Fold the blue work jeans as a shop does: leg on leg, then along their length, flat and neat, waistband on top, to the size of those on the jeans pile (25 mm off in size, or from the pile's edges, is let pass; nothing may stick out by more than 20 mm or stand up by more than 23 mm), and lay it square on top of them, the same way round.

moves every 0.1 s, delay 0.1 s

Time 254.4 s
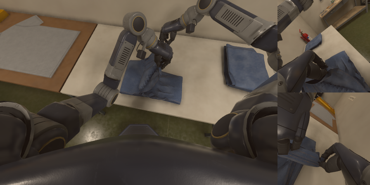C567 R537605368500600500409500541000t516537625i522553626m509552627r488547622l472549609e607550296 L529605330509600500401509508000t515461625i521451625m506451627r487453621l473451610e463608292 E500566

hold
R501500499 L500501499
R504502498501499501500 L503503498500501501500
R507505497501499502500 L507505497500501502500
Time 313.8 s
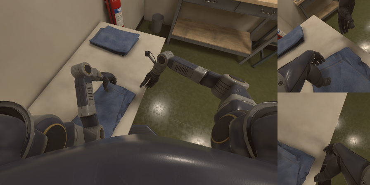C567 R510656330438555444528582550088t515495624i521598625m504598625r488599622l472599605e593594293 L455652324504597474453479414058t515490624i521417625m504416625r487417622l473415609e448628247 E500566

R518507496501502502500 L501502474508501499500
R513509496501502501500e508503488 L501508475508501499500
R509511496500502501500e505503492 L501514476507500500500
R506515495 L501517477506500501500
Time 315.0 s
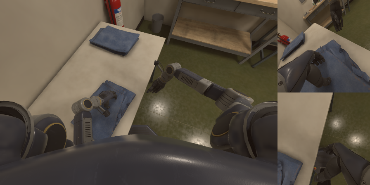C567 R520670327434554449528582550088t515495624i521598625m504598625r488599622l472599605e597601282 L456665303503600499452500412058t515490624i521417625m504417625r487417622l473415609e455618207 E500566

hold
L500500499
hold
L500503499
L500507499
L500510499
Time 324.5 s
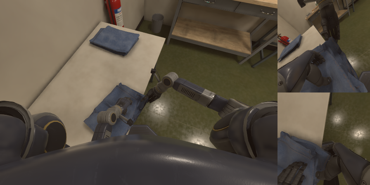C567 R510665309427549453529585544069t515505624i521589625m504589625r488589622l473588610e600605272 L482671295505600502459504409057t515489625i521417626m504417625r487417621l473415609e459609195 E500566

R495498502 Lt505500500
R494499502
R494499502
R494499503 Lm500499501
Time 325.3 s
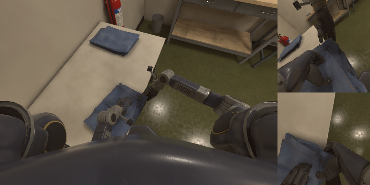C567 R505664312427549453529585544069t515505624i521589625m504589625r488589622l473588610e597606277 L482671294505600502459504409057t515489624i521417626m504417626r487417621l473415609e459609195 E500566

R492499504 Li500500499
R492499505
R491500506i499499501
R492500505 Lt504500500
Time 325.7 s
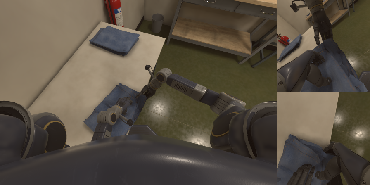C567 R501664315427549453529585544069t515505624i521589625m504589625r488589622l473588610e593606281 L482671294505600502459504409057t515489624i521417625m503417626r487417621l473415609e459609195 E500566

Rl500504499 Li501501500m500499500
Rl499505498
R500499499 Li501501501m501499500
Ri501500499l500504499 Li500501501
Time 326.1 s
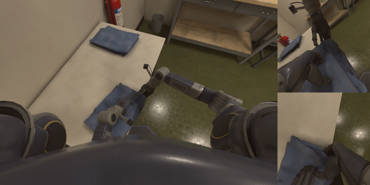C567 R499664316427549453529585544068t515505624i520588626m504589625r488589622l472590609e592606281 L482671294505600502459504409057t515489624i521417625m503417625r487417621l473415609e459608194 E500566

hold
hold
hold
R504498497t500497500i501502500m500502500r500502500e505497500
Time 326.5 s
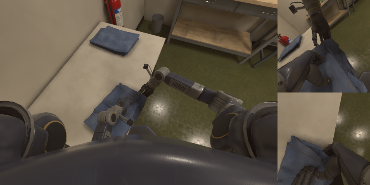C567 R499664316427549453529585544069t515505624i521589625m504589625r488589622l472593608e592606281 L482671294505600502459504409057t515489624i521417626m504417625r487417621l473415609e459608194 E500566

R509496496t500489500i501512500m500510500r500511500l500506497
R511496496t500485499i500516499m500514500r500512500l500509496
R511496496i500512499r500511499
R510497496r500506499
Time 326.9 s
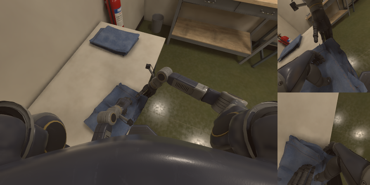C567 R503663315427549453529585544093t515494624i522602625m504600625r488600622l472600604e595605280 L482670294505600502459504409057t515489624i521417626m504417625r487417621l473415609e459608194 E500566

R510498496t500498500
R510499496i499499500r500502500 Li499500500m499500500
R510500496
R510500497499500500500
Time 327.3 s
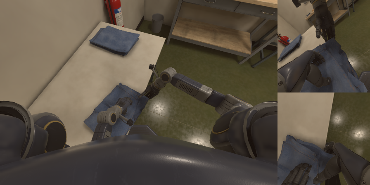C567 R508662313427549453529585544096t515490624i521604624m504603625r488604621l472602603e598604277 L482670294505600502459504409057t515489624i521417626m504417625r487417621l473415609e459608194 E500566

R511501498498500501500
R512502499 L502503497i500500499m501500500
R511503501499500501500
R510504502498501501500 L502503497
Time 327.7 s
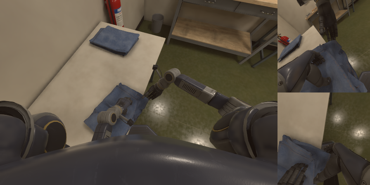C567 R513663313426548452528586542096t515490624i521603624m504603625r488605621l472602603e600604273 L483670294505600502459504409057t515489624i521417625m504417625r487417621l473415609e459608194 E500566

R507504502498501501500 L503503497t504500500
R504505502498500502500 L503503496499500499500
R503507501497501502500e499500501 L504503496499501499500
R502510501497501502500 L505503496i501500501
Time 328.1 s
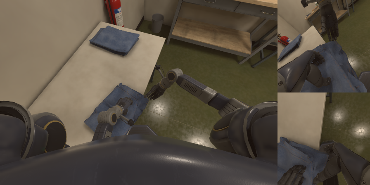C567 R515665314425544451526588539096t515490624i521603624m504603625r488605621l472602603e601605272 L483670294505600502459504409057t515489624i521417625m504417625r487417621l473415609e459608194 E500566

R502512501497500502500 L507503495499501498500
R502512500497500502500 L508503495
R502513500497500502500 L508503495500501499500m500500501
R502513501497501503500 L509503495500501499500t505500501
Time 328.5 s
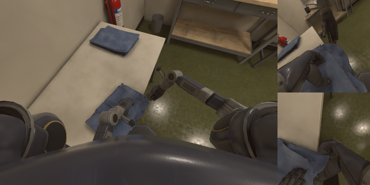C567 R516670315423539449524591534096t515490624i521603624m504603625r488605621l472602603e599606272 L486671293507600501458504409057t515490624i521418626m504417625r487417621l473415609e459608194 E500566

R501511501497501503500 L509503495499501499500r501500500
R500509500497501502500 L509503494499501498500
R500507499497500501500 L509503494499501498500i500499500m500499500
R500504499498500501500 L510503494t504499500
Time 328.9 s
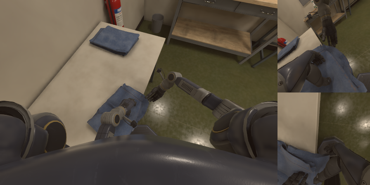C567 R517675315421533448520593529096t515490624i521603624m504603625r488605621l472602603e596608272 L489670292508600501456505410057t515490625i521418626m504418626r488417621l473415609e459608194 E500566

R500502500 L510503494499501499500r499500500
R500502500 L510503494499502498500
R500501499 L510503494499502498500m500499500
Li499499500
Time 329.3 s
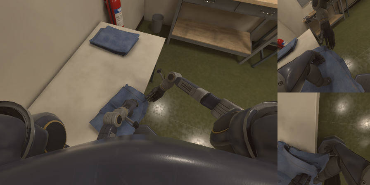C567 R517676315421532448520594528096t515490624i521603624m504603625r488605621l472602603e595609273 L493670291510600500454505411057t515489624i521417626m504417626r487417621l473415609e459608194 E500566

L503503497
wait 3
Lr501500500
Lt503499500i500501500
hold
Li501501500
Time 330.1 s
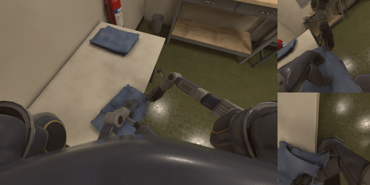C567 R517676315421532448520594528096t515490624i521603624m504603625r488605621l472602603e595609273 L494671290510600500454504411057t515489624i521417626m504417625r488416621l473415609e459608194 E500566

Lm500499500
hold
Lr499500500
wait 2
R504501503504496504500t500508501i500490501m500493500r500493500l500496502
R508502507507491509500t500514501i500485501m500487500r500487500l500492504 Lt502499500r500500501
R509502507508489511500m500487500r500488500
R507502505509489511500t500508499i500495500m500494500r500495500l500493503
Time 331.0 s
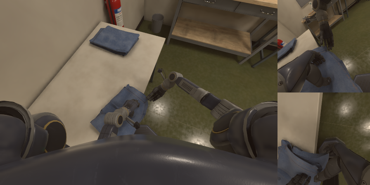C567 R519677317423529443509593535078t515500625i521592625m504594625r488595621l472597606e594610273 L494671291510600500454504411057t515489624i521417626m504417625r487416622l473415609e459608194 E500566

R506502505509490510500t500502499i500499500m500496500r500496500 Li499500499
R505502504508490510500t500502500i500498500l500497501
R504503503508489511500t499500500i500499500m500498500 Lr500500499
R503504503509489511500 Lt503499501
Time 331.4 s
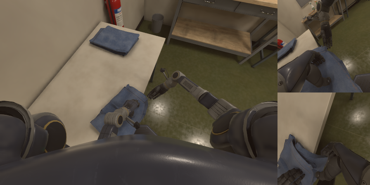C567 R522677319428525436490588546069t515505624i521589625m504589625r488590621l472592608e592611274 L494671290510600500454504411057t515489624i521417625m504417625r487417622l473415609e459608194 E500566

R502504503509490510500 Li500500501
R502503503508490510500
R502503502508489510500
R502503501509489510500 Li501500500
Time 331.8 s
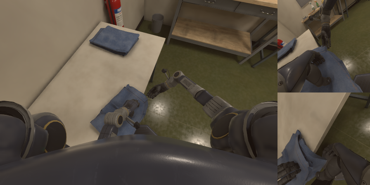C567 R523679321436522426465577553069t515505624i521588625m504589625r488590621l472591608e586611280 L494670290510600500454504411057t515489625i520417625m504417625r487416621l473415609e459608194 E500566

R501503500507490510500
R501502499505491510500 Lm500499501
R500502498504491510500
R499503497504491510500 Lt502499500
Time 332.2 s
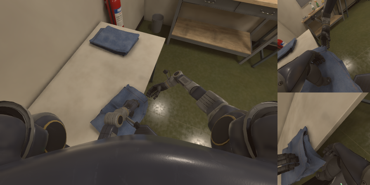C567 R524681320445520419446565553069t515505624i521588625m504589625r488590621l472591608e578610287 L494670290510600500454504411057t515489625i521417625m504417625r487416621l473415609e459608194 E500566

R497503496504492510500
R497502496503494507500
R497500494502497503500 Lt502499499m501499500
R496500492 Lr500500501
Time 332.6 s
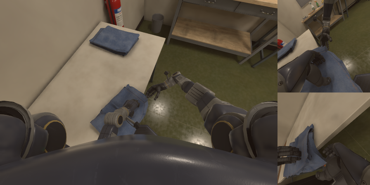C567 R524682319451518415433555550069t515505624i521588625m504589625r488590621l472591608e568608293 L494670290510600500454504411057t515489625i521417625m504417626r487416621l473415609e459608194 E500566

R496500490
R495500489 Lt502499500m500499500
R495501488
R494501488e510504489
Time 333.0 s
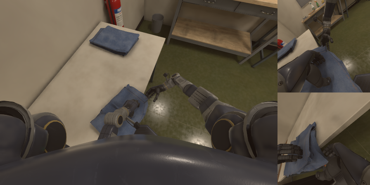C567 R522682315451518415433554550069t515505624i521588625m504589625r488590621l472591608e574611288 L494671290510599500454505411057t515489624i521417625m504417625r488416622l473415609e459608194 E500566

R493501487e510504488
R493501486 Lt503499501r500501499
R493501484
R494501485i501501500
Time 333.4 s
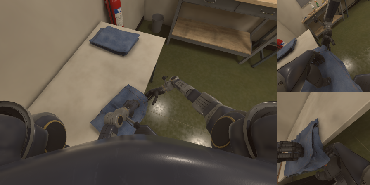C567 R519682310451518415433555550069t515505624i521588625m504589625r488590621l472591608e578614282 L494671290510599500454505411057t515489624i521417625m504417625r488417622l473415609e459608194 E500566

R496500491 Li499500500
hold
R500500499 L500503498
R500500499
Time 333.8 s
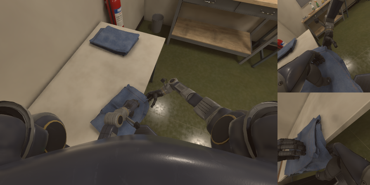C567 R517683306451518415433555550069t515505624i521589625m504589625r488590621l472591608e580615277 L494671290510599500454504411057t515489624i521417625m504417625r488417621l473415609e459608194 E500566

hold
R499498498498503497500 Lm499499500
R498496497496506494500i500499500 Li501500500
R498495496495507493500 Lm499499501r500500501
R498495496495507493500 Lm500499501
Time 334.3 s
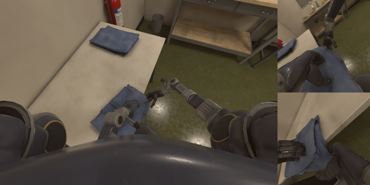C567 R517682306448518416438559551069t514505624i521589625m504589625r488590621l472591608e582616274 L494671290510599500454504411057t515489624i521417625m504417625r488417621l473415609e459608194 E500566

R498495497495507494500
R498496497495507494500i499500500 Li500501500
R498496497495506493500
R498495497496506493500e509499491
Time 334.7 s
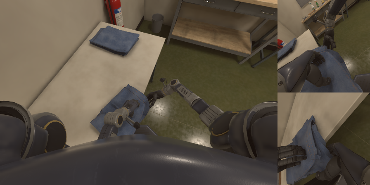C567 R516680305441517421450569552069t514505624i521589625m504589625r488590621l472591608e585617268 L494670290510599500454504411057t515489624i521417625m504417626r488417622l473415609e459608194 E500566

R497495497496507493500i500499500 Lr500500499
R497495497495507493500 Lm500499500
R497495497495507493500
R497495497495507493500 Li499500500
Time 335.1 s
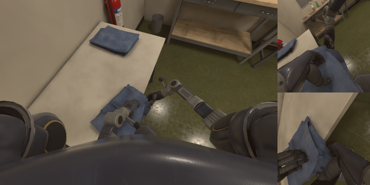C567 R515678304435519426464577552069t514505624i520589625m504589625r488590621l472591608e588617263 L494670290510599500454504411057t515489624i521417625m504417626r488417621l473415609e459608194 E500566

R497495497495506494500
R497495498495506494500i501500500 Lt502500500
R497495498495507493500
R497495498496507493500 Lr500499500
